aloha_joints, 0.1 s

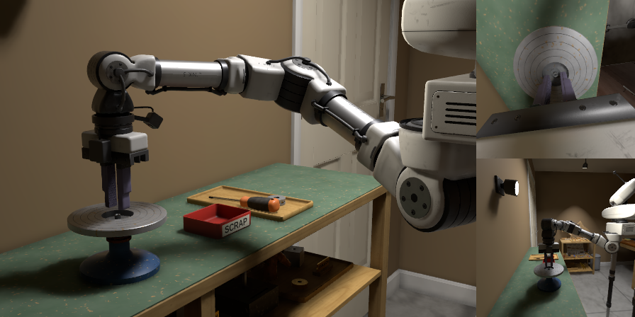R joints 24 113 -86 90 -67 94 152, 725 214 128, 0 0 -100, -100 -10 0, 20. Torso joints 572. Base. Camera -30 855 405, 60 -78 -21, -79 -61 -1
[0.423, 1.966, -1.498, 1.570, -1.177, 1.636, 2.648, 0.18, 0.572, 0.000, 0.000, 0.000]

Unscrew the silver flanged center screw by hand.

[0.423, 1.967, -1.500, 1.571, -1.177, 1.635, 2.660, 0.18, 0.572, 0.000, 0.000, 0.000]
